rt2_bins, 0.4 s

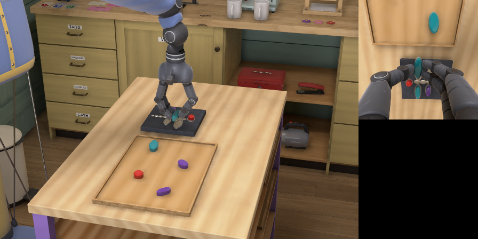R 697 242 85, -1 0 -100, -96 -28 1, 16, tips 0 -21 176, 15 18 178, -15 18 178. Base. Camera 1638 -1206 930, -48 75 -45, 84 54 -1

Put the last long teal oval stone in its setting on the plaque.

0 118 154 116 128 128 132 253 128 128 128 128 128 128 128 128 128 128 128 128
